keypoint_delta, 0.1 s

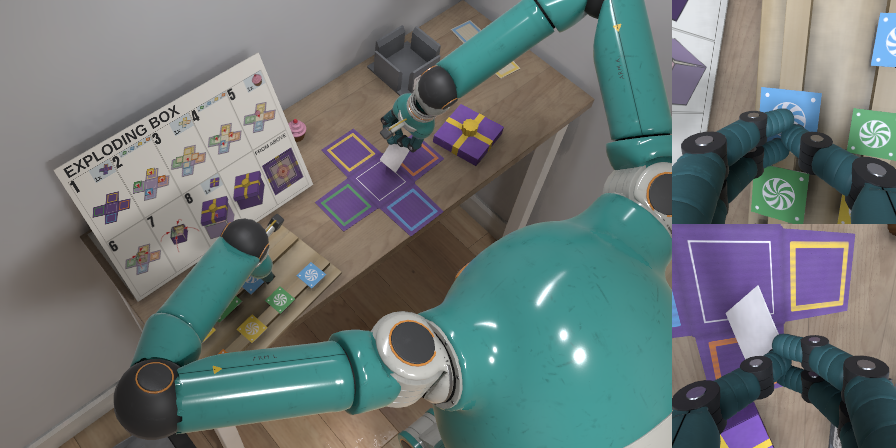R 117 1143 905, -24 93 28, -62 -37 70, 0, tips 0 -4 144, 12 1 144, -12 0 144. L -155 1163 627, -7 94 34, 74 27 -61, 0, tips 0 7 145, 12 -2 146, -12 -3 146. Base. Camera 2021, 0 85 52, 100 0 0

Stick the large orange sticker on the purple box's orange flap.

R521502520501500500501500500t500525483i500483491m500483489 L508501502484501493485499493t500500500i500501500m500500500
